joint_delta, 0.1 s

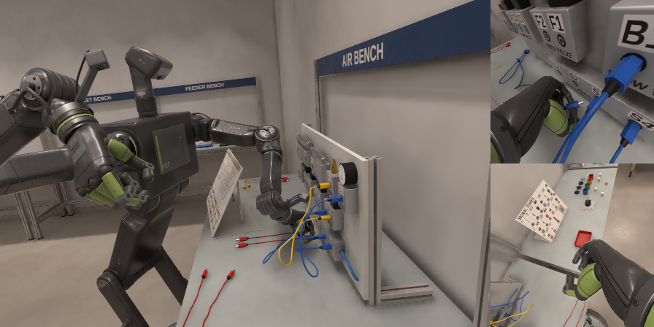R joints 77 98 -45 115 89 -83 100, 408 -441 414, 45 54 -72, 45 -83 -34, 14, tips 17 26 106, 17 67 108, 7 43 75, -10 40 66, -21 39 60. L joints 81 6 -117 79 -123 95 -1, 529 91 43, 40 -1 -92, -3 -100 -1, 1, tips 18 -34 107, 19 -56 109, 6 -44 63, -10 -41 57, -21 -41 51. Torso joints 460. Base. Camera 735 -769 554, -42 87 -25, 91 41 -11

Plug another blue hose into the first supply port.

R500500500500500500500499t500500500i500500500m500500500r500500500l500500500 L505522554570542547614499t500493497i501508496m500498499r499499499l500499499 B500500500
